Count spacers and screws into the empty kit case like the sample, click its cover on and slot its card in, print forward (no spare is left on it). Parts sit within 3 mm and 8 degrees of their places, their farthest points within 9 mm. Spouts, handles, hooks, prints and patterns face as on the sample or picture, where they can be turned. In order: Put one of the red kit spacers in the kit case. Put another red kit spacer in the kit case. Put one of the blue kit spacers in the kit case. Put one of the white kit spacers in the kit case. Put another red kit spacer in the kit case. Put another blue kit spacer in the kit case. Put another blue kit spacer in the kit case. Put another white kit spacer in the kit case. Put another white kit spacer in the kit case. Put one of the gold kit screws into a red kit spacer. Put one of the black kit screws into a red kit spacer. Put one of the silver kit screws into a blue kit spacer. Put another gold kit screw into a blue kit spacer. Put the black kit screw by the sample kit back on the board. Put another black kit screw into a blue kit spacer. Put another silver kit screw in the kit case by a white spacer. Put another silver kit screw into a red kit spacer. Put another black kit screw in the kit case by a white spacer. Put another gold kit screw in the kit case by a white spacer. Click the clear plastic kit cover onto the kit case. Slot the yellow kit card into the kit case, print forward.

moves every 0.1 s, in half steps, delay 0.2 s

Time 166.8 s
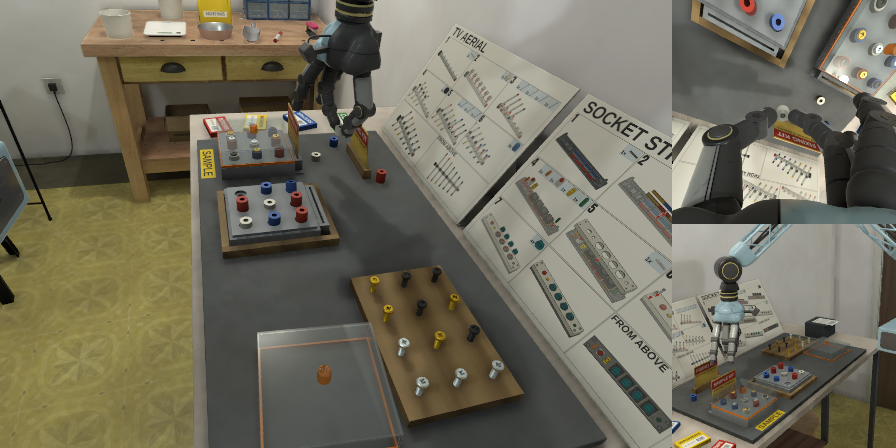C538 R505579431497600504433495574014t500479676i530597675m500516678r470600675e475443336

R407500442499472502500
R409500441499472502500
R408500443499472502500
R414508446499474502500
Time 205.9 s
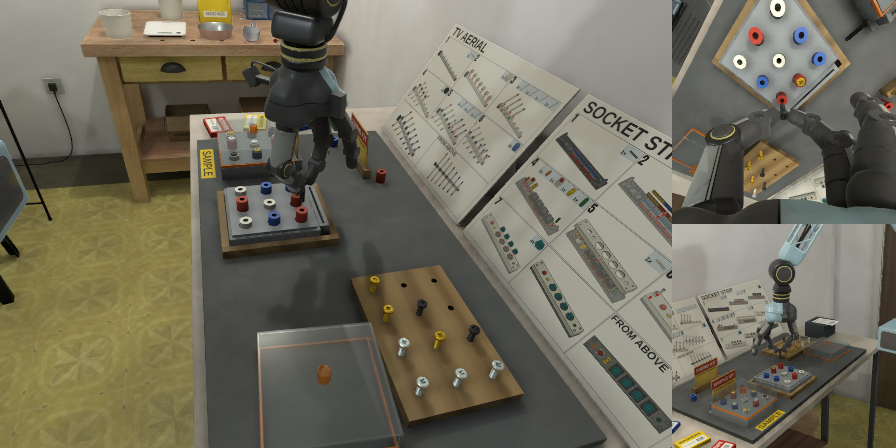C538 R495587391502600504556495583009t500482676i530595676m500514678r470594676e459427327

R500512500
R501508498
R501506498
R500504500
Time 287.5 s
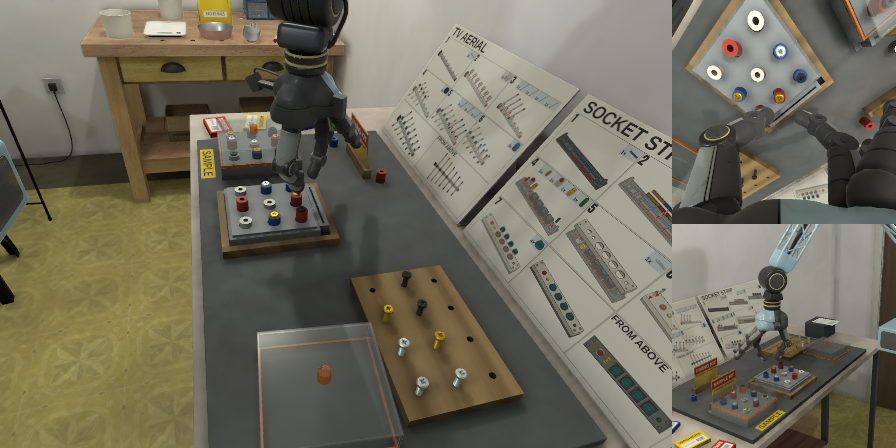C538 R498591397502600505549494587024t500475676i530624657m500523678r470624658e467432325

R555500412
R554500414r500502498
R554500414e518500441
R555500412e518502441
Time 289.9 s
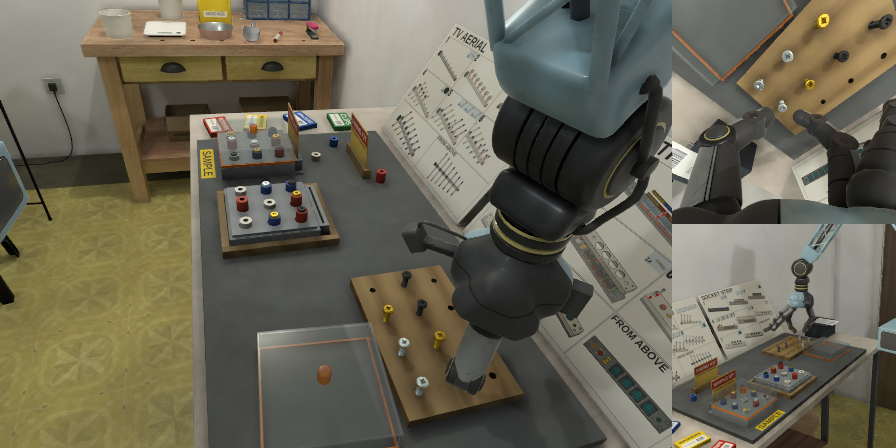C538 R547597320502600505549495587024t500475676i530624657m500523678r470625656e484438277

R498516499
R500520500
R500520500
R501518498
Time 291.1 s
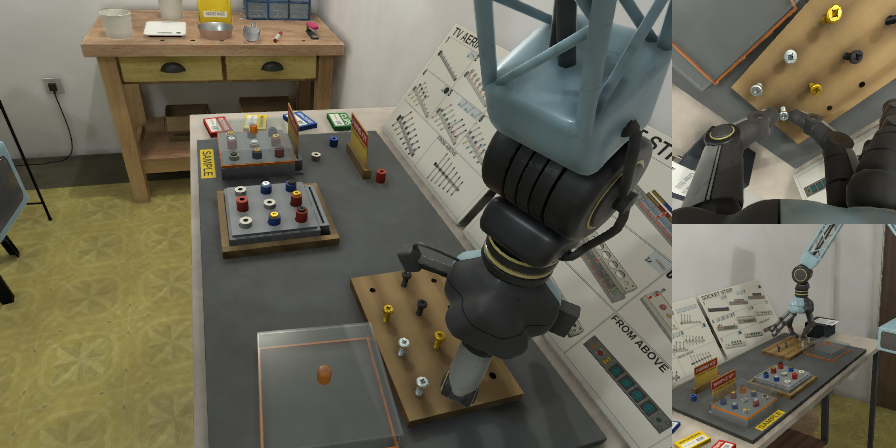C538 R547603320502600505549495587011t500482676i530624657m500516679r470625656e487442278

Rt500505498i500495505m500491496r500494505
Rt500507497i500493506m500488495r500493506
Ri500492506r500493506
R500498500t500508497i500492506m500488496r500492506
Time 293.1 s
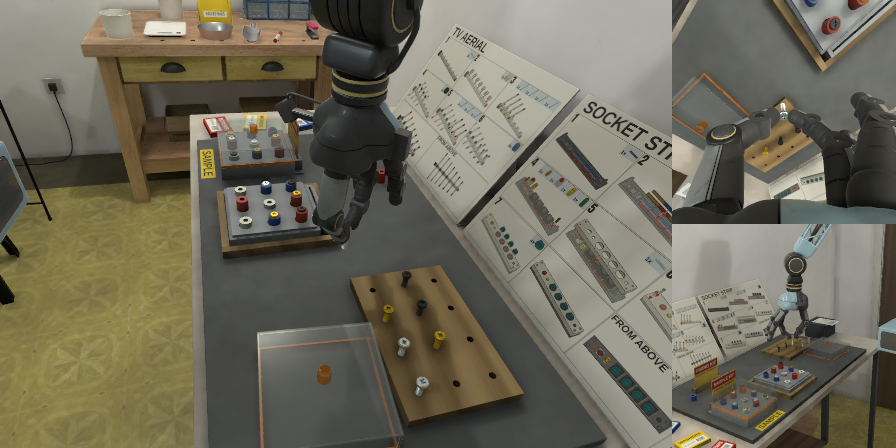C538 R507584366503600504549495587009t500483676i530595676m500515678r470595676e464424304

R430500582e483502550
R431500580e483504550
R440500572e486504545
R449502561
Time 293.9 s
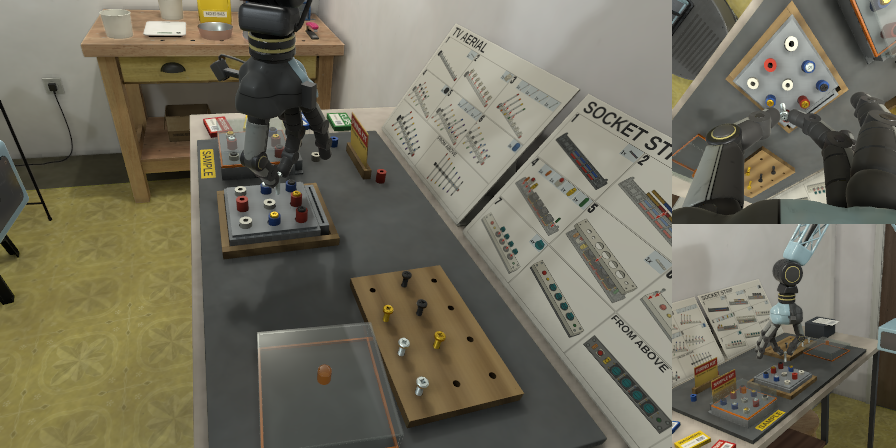C538 R483585395503600504549495587009t500483676i530595676m500515678r470595676e457425324

R490502513
R493502508
hold
hold
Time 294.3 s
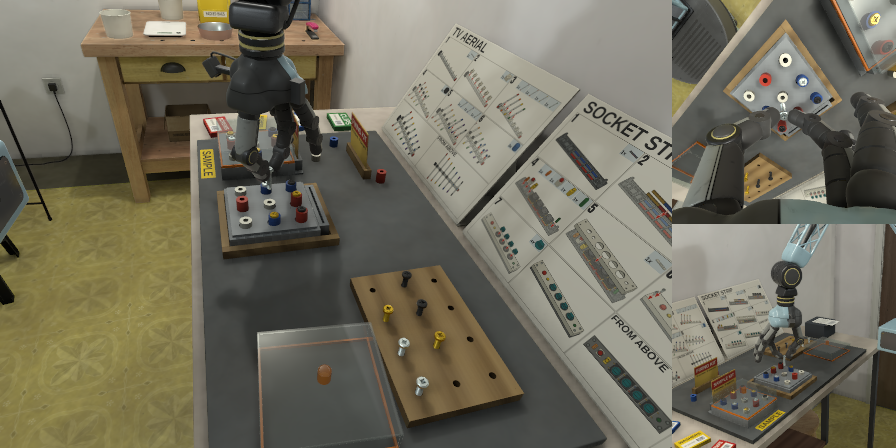C538 R480586398502600505549495587009t500483676i530595676m500515678r470595676e457426326

hold
hold
R500500500
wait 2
R500508500
R500516500
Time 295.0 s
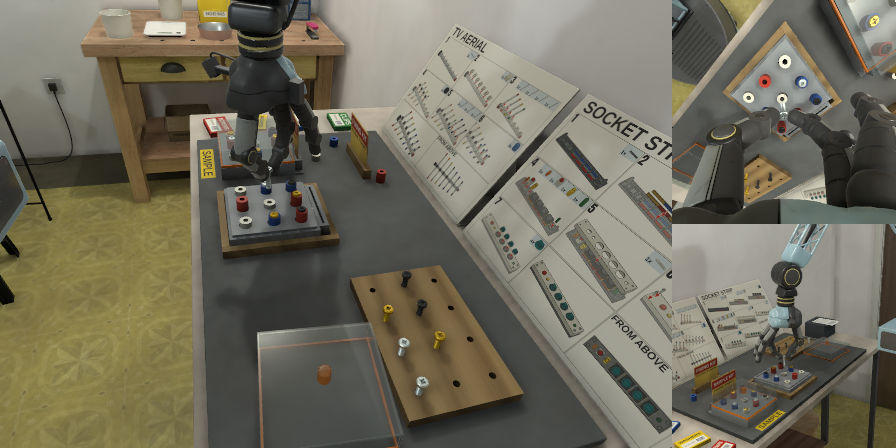C538 R480586398502600505549495587009t500483676i530595676m500515678r470595676e457426326

R500522500
R501522498
R500518500
R500514500
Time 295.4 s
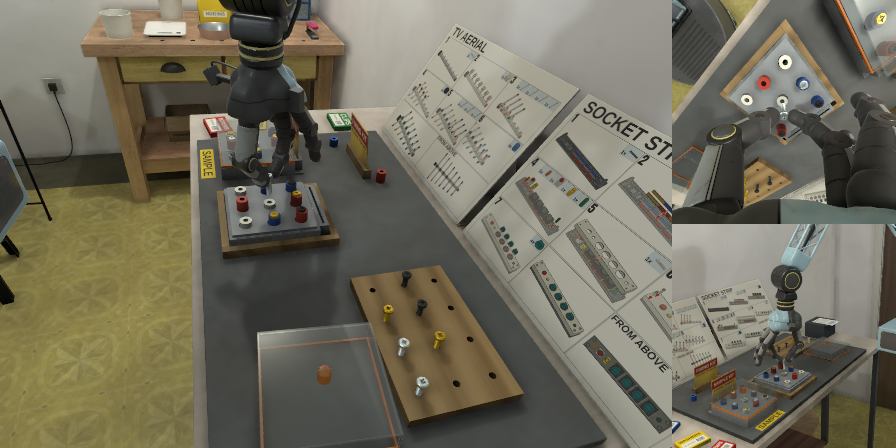C538 R480590398502600505549495587009t500483676i530595676m500515678r470595676e459428329

R500512500
R500510500
R500506500
R500504500
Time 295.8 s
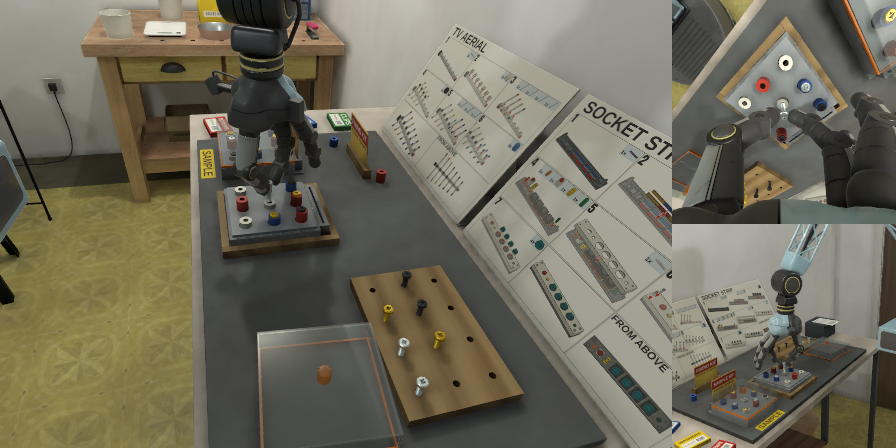C538 R480593398502600505549495587009t500483676i530595676m500515678r470595676e460429331

hold
hold
hold
R498506499
R500516500
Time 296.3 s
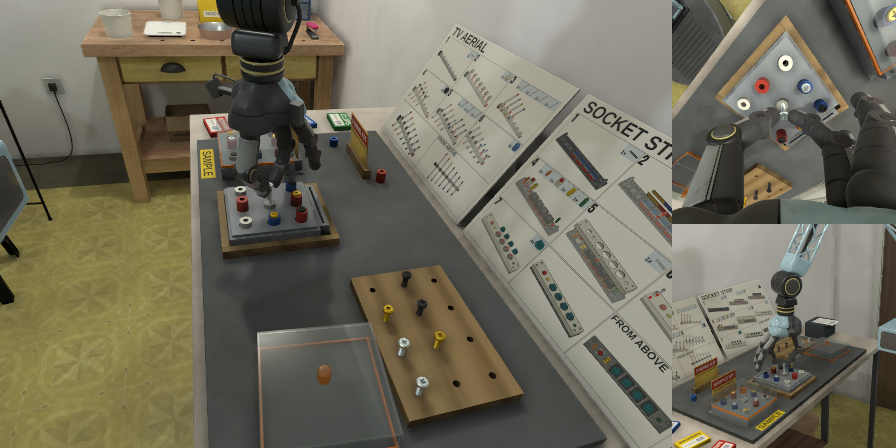C538 R480594398502600505549495587009t500483676i530595676m500515678r470595676e460430331

R500520500
R500520500t500506498m500491497
R499520497t500502499m500497499
R501518498t500499500m500501500
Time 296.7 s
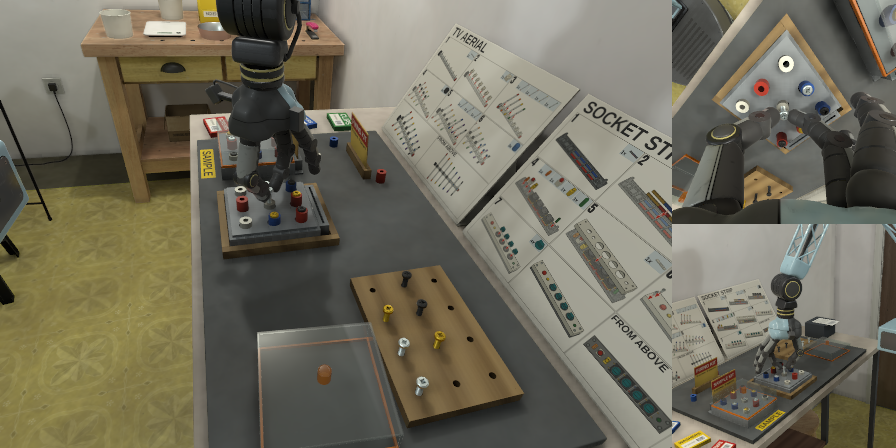C538 R480597398502600505549495587009t500483676i530595676m500515678r470595676e462432334

R500512500
R500506500t500499500
Rt500499500m500500499
Rt500497500m500503500
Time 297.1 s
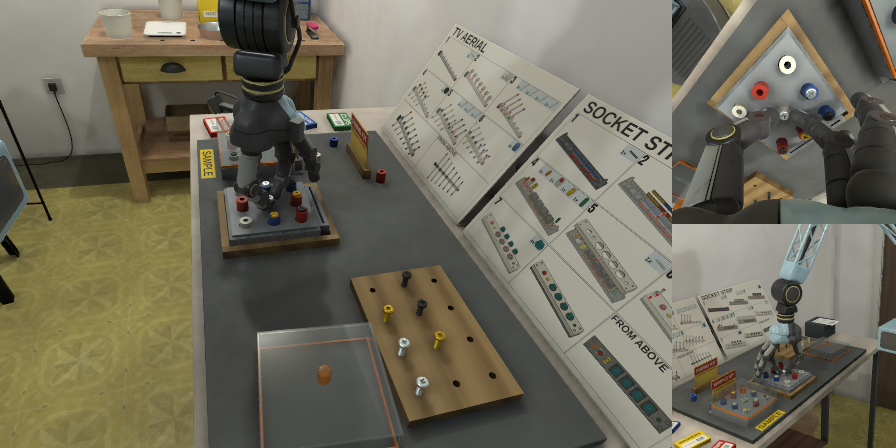C538 R480600398502600505549495587012t500481676i530595676m500517678r470595676e463433336

R500500500t500493500i500510495m500507500r500510495
Ri500517491m500506500r500519490
Rt500496500i500517490r500520489
Rt500499500i500516489m500501500r500518487
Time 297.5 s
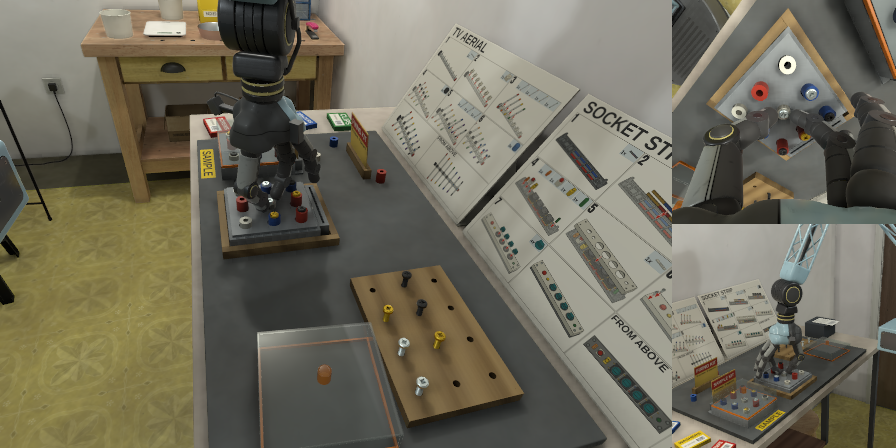C538 R480601398502600505549495587020t500477676i530600674m500521678r470600674e463433336

R500488500i500514489r500511491
R501476498i500511492r500509492
R514466480500494500500i500507495
R528466459500484500500r500505496
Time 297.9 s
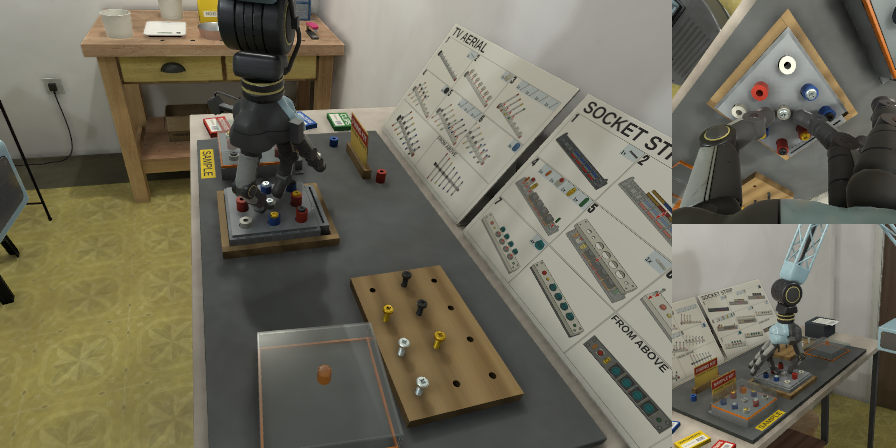C538 R480599398502600505549495587025t500475676i530620661m500523678r470618663e462432334

R543474442500474500500r500503497
R549484434499468502500r500505496
R551492430499466502500i500502498
R552496429500466500500
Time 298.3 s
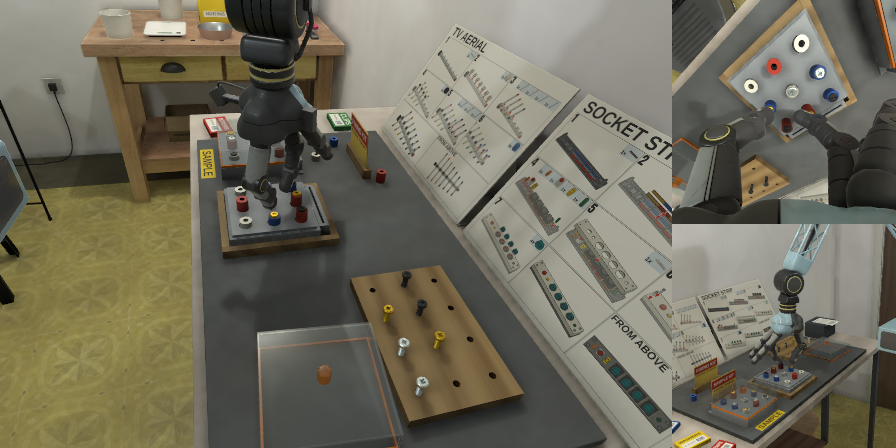C538 R487593389502600505535495593025t500475676i530623659m500523678r470622660e465429321

R552498429500466500500e532506428
R551498430500466500500e533508427
R552500429500466500500e529510429
R552500429500466500500e525510432
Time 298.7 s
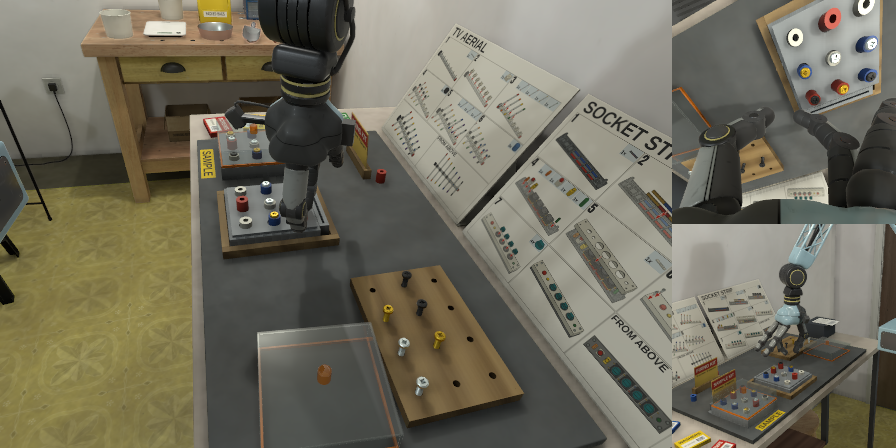C538 R498592373500600505509495599025t500475676i530623659m500523678r470625657e472430305

R551500430500466500500e523512432
R551500430498464499500e521514431
R551500430498466499500
R551500430500466500500
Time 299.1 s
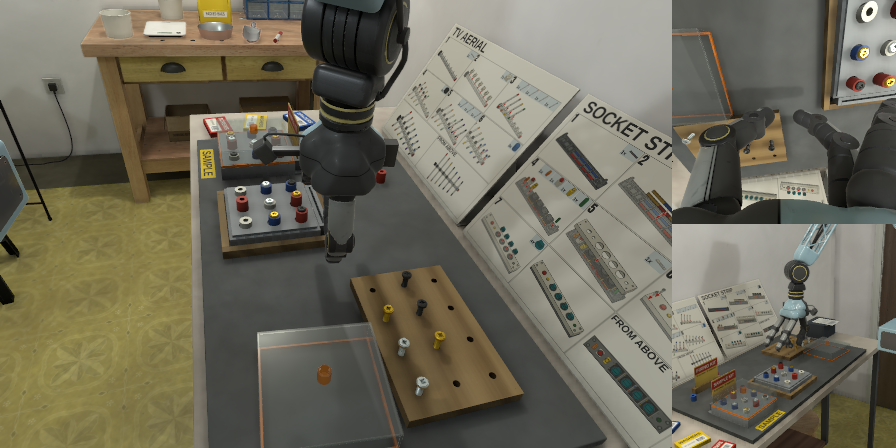C538 R510592358499600505483495598025t500475676i530623659m500523678r470625657e477432289

R550504432500466500500
R547506435501468498500
R541506445501472498500
R535508451498478499500
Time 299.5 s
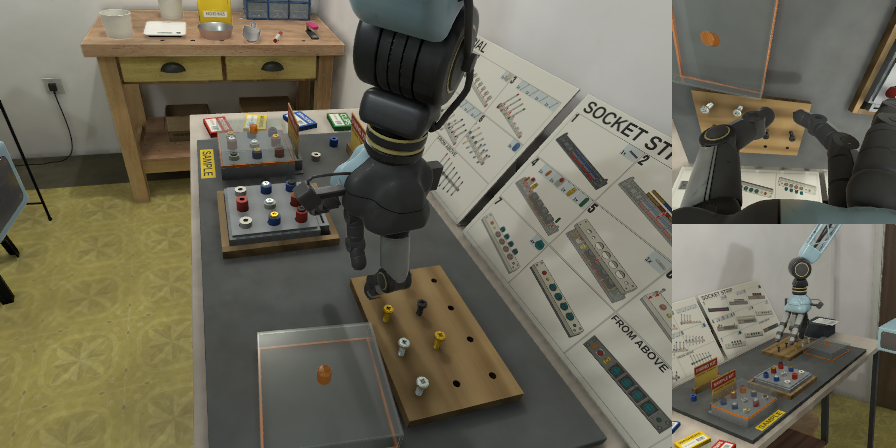C538 R521592343498600505457495590025t500475676i530623659m500523678r470625657e481436274

R529510461498484499500
R524510470500488500500
R518510476500492500500
R512512484
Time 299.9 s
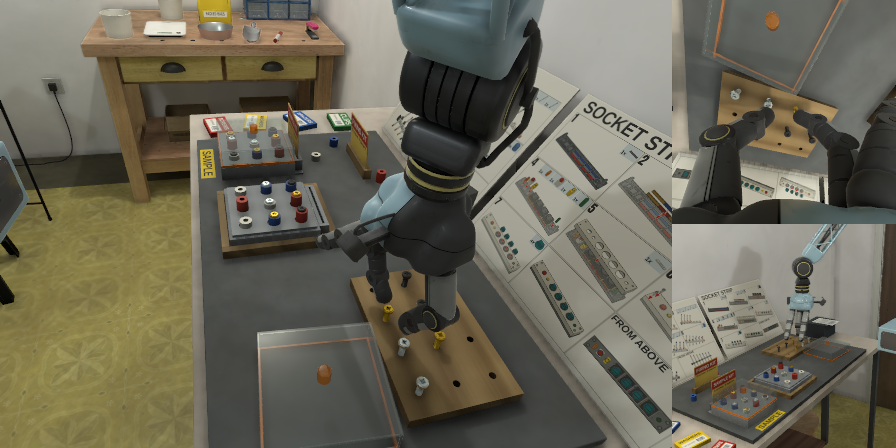C538 R528594333497600504444495582025t500475676i530623659m500523678r470625657e483440266

R507512492
R502508497
hold
hold
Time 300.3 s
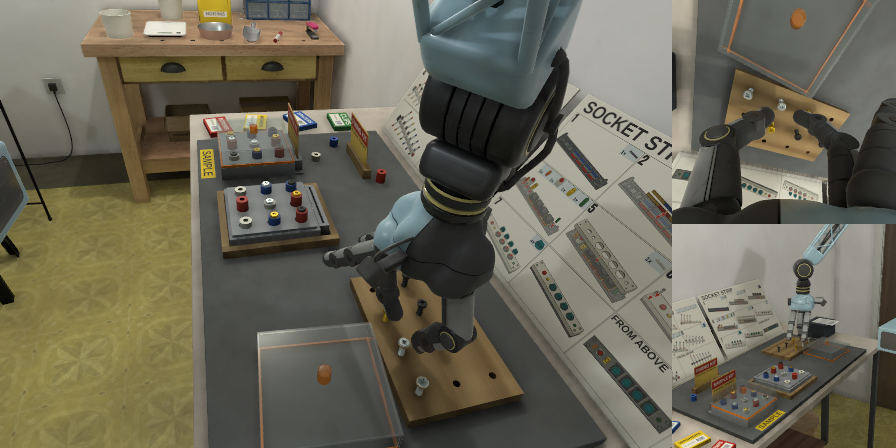C538 R531597330497600504442495581025t500475676i530623659m500523678r470625657e485442265

hold
R500508500
R500518500
R502522501
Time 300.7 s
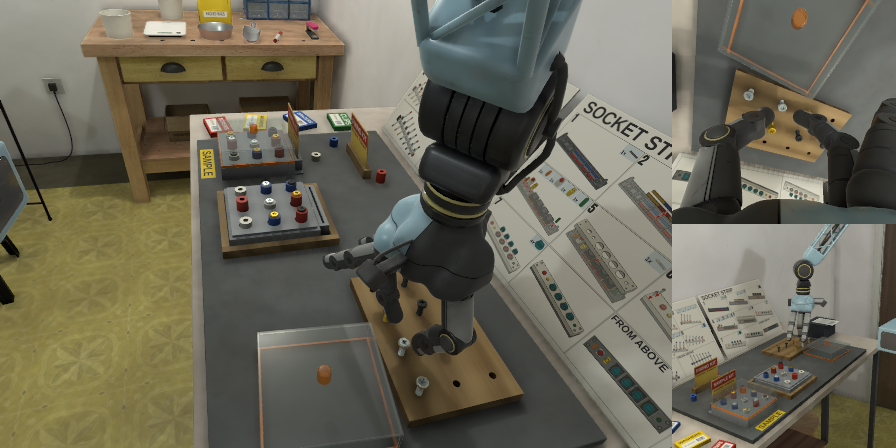C538 R531597330497600504442495581025t500475676i530623659m500523678r470625657e485442265

R502522501
R500518500
R498514499t500503500i500502498m500499500
R498508499t500506500m500495500
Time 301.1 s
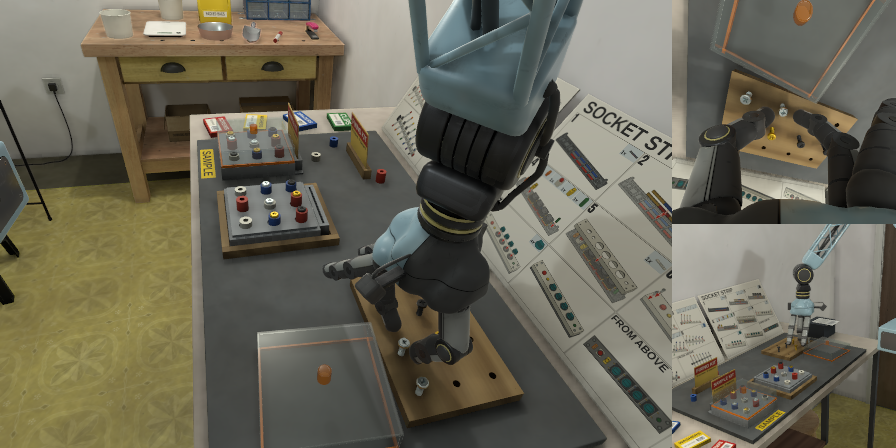C538 R531602330497600504442495581025t500475676i530623659m500523678r470625657e488445266

R500504500
Rt500506500m500495500
Rt500506500m500495500
R500500500t500506500m500495500
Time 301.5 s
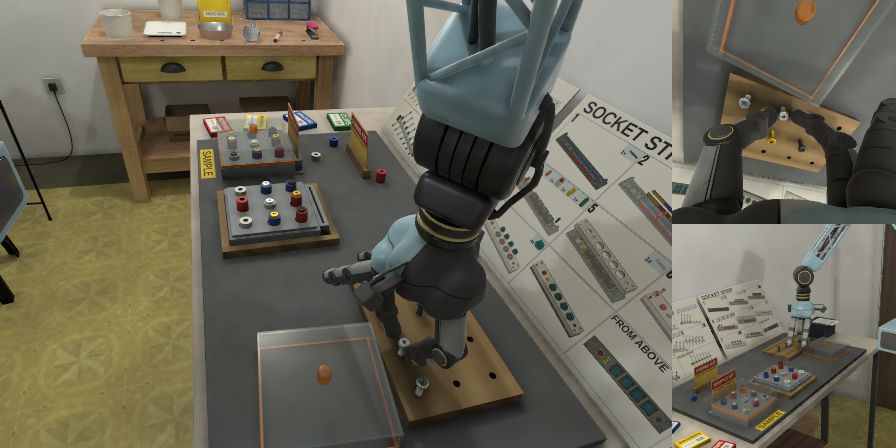C538 R531603330497600504442495581015t500480676i530622659m500518678r470625657e489445267

Rt500501500m500499500
Rt500503498i500501499m500495497r500498501
Rt500506497i500498502m500490496r500494505
Rt500508496i500494505m500488495r500493506
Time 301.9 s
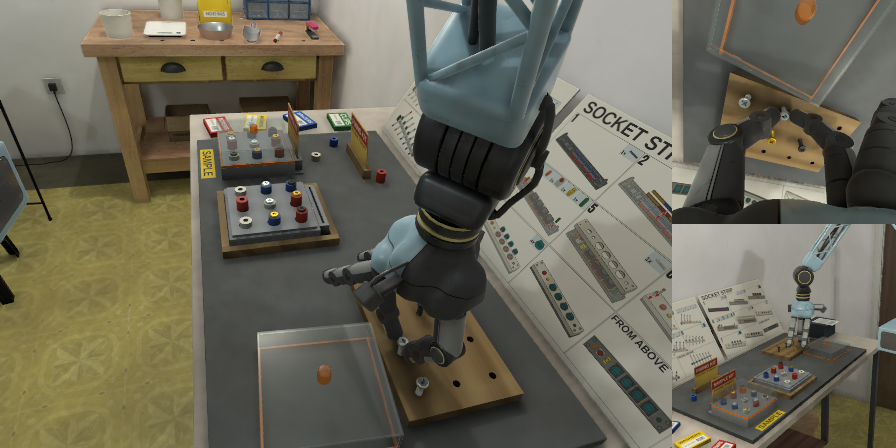C538 R531603330497600504442495581011t500483677i530622660m500517678r470624657e489445267

Ri500492507r500492506
R500498500i500491506r500492506
R500486500i500493505m500488496r500492506
R499468502i500493505r500492505
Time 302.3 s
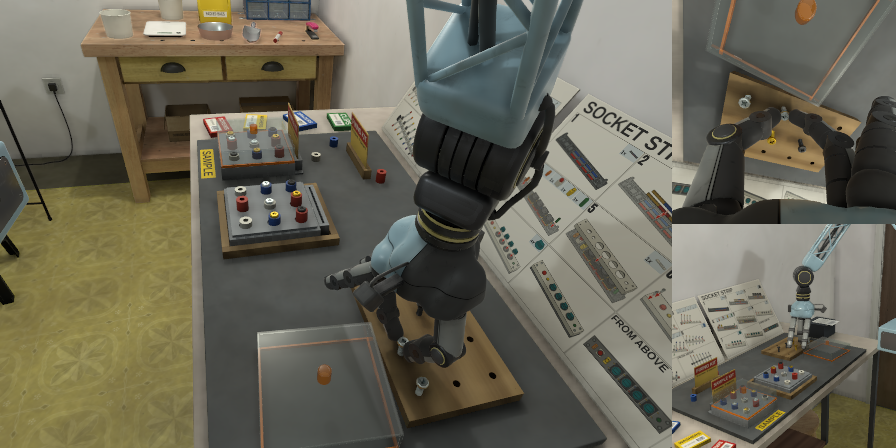C538 R531603330497600504442495581009t500484675i530613667m500516678r470615665e489445267

R492444507500498500500i500492505r500492505e469472487
R481426517500496500500i500495503r500492505e458462490
R464428539500494500500i500499500r500492505
R445442560500492500500i500498501r500492504
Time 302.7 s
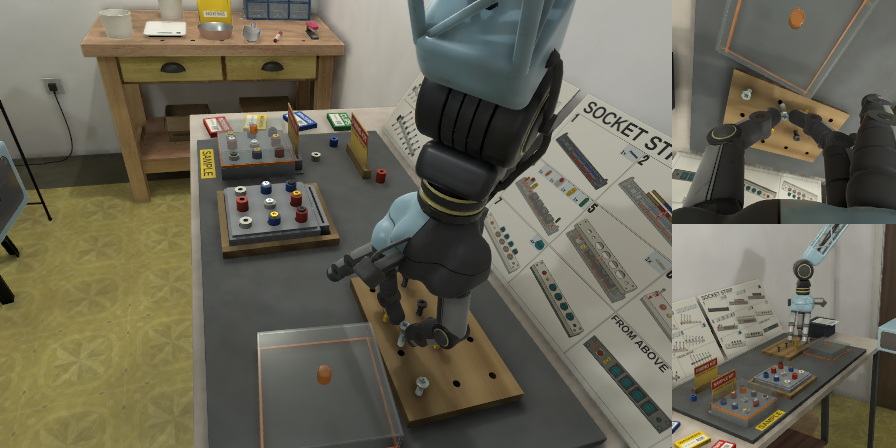C538 R529592332497600504440495580009t500484675i530604672m500516678r470606671e482439265

R432462574499490502500
R426476577499490502500i500495502r500496502
R425488579500490500500r500496502
R424496581500492500500
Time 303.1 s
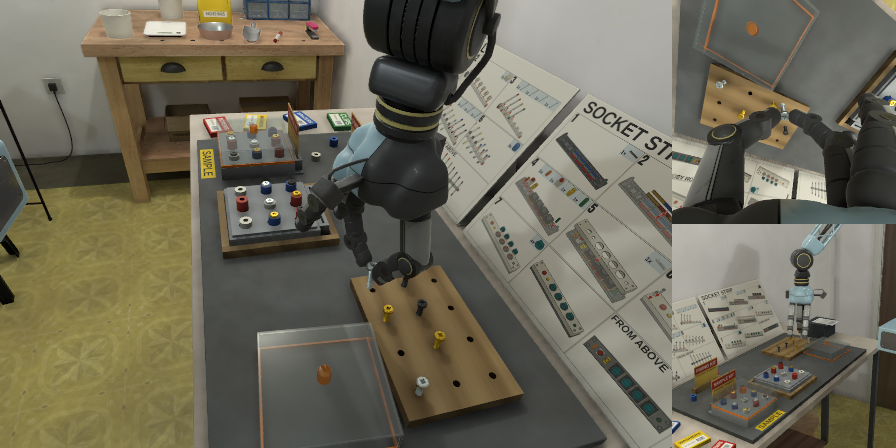C538 R515583346497600504435496576009t500484675i530602673m500516678r470598675e475432273

R425498582501492503500i500495502
R425500579501490503500e503500548
R425500579502490501500e501500551
R424498581502490501500e499500557
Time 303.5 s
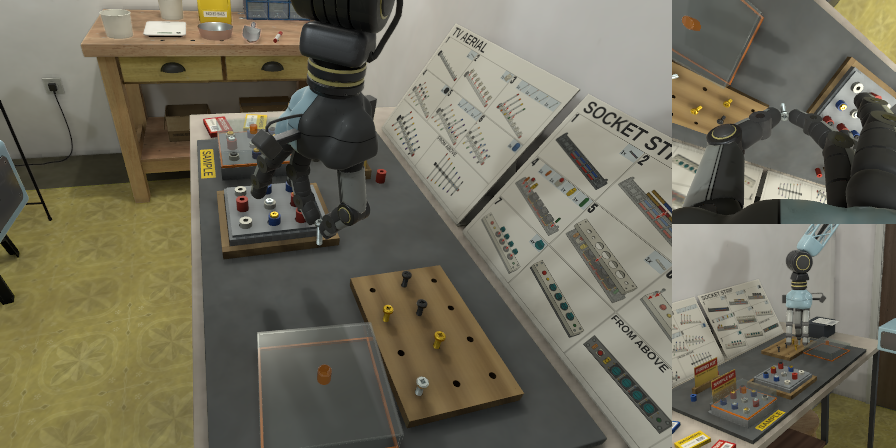C538 R498582364497600503430496571009t500484675i530596675m500516678r470595676e474430286

R425500579502492501500e500502560
R428502577500492500500e500504560
R436500567500492500500e499506555
R446500559502492501500e499506546
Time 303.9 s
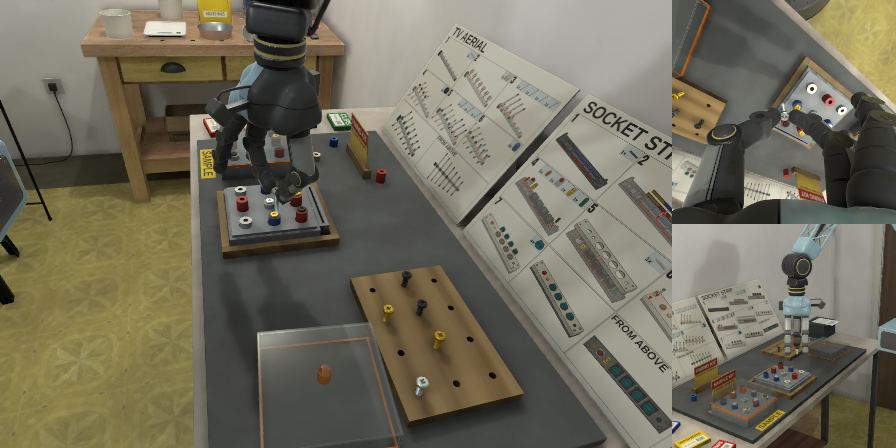C538 R482582381497600503426496567009t500484675i530595676m500516678r470595677e473430300

R455502546
R465502537502496501500
R474502529
R482502520
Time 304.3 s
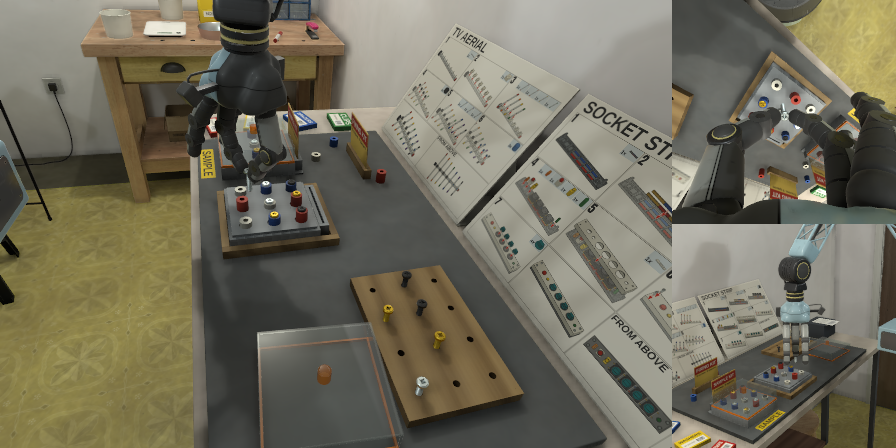C538 R472583392497600503423496563009t500484675i530595676m500516678r470595677e472431309

R490504510
R494504506
R496502502
hold
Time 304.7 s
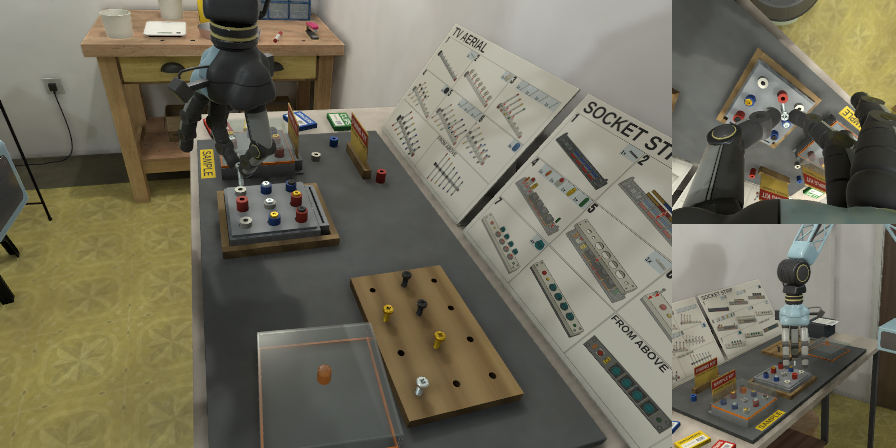C538 R469583395497600503422495563009t500484675i530595676m500516678r470595677e472431312

hold
hold
hold
R500508500
R500516500
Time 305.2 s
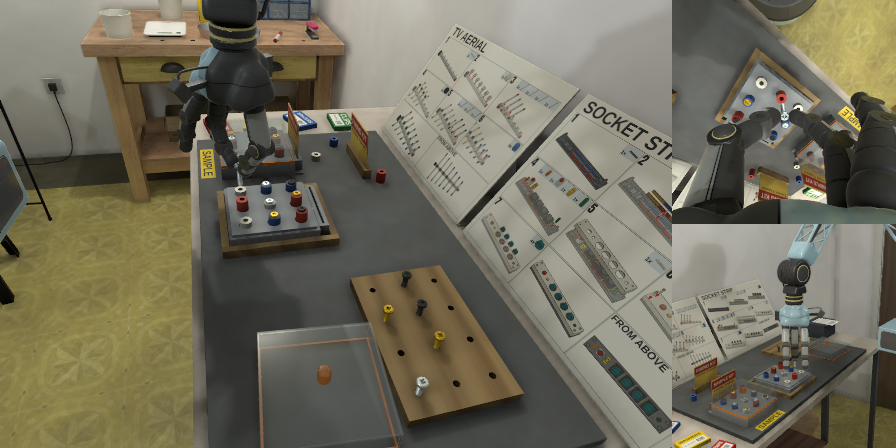C538 R469583395497600504422495563009t500484675i530595676m500516678r470595677e472431312

R500520500
R500520500
R500520500
R500516500
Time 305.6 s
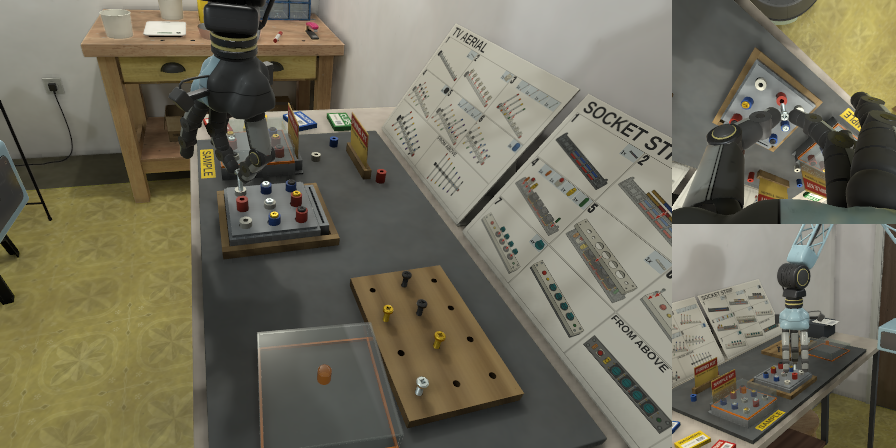C538 R469588395496600503422495563009t500484675i530595676m500516678r470595677e474433315

R500512500
R500508500
R500506500
R500504500
